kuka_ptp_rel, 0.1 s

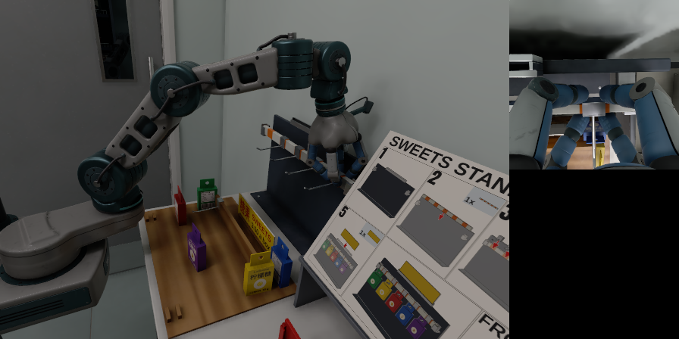R joints -16 50 32 51 -35 78 138, 685 -182 1115, 31 -6 -95, -71 -68 -19, 24, tips 0 -22 157, 22 0 157, 0 21 156, -22 0 155. Torso joints 579. Base. Camera 223 -620 1400, 43 79 -43, 89 -45 7

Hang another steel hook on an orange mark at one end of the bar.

PTP_REL {A1 -0.19, A2 0.20, A3 -0.06, A4 0.03, A5 0.02, A6 0.00, A7 -0.04}
GRIP(28.9)
SET_thumb({thumb_x 0.0, thumb_y -2.5, thumb_z 0.5})
SET_index({index_x 2.4, index_y 0.0, index_z 0.3})
SET_middle({middle_x 0.0, middle_y 2.3, middle_z 0.2})
SET_ring({ring_x -2.3, ring_y 0.0, ring_z 0.2})
